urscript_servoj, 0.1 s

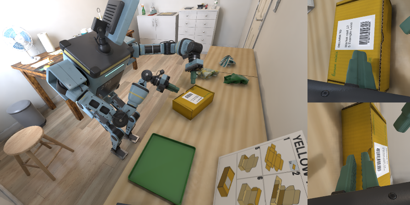R joints 77 -9 -60 105 -17 -88 -38, 553 126 69, 88 24 -40, 41 2 91, 10. L joints 115 45 -65 87 105 -67 -89, 637 168 127, 25 -67 -70, -71 35 -60, 0. Torso joints 281. Base. Camera 817 -542 594, -42 63 -66, 86 50 -7
servoj([1.3386, -0.1521, -1.0387, 1.8271, -0.2900, -1.5288, -0.6683]) # right
rq_move(231) # right
servoj([2.0097, 0.7895, -1.1418, 1.5154, 1.8351, -1.1742, -1.5491]) # left
rq_move(255) # left
set_torso([0.281])
set_base([0.000, 0.000, 0.0000])

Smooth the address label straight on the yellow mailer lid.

servoj([1.3355, -0.1607, -1.0381, 1.8420, -0.2833, -1.5491, -0.6724]) # right
servoj([2.0263, 0.8232, -1.1562, 1.5159, 1.8492, -1.1514, -1.5497]) # left
set_base([0.000, 0.000, -0.0002])
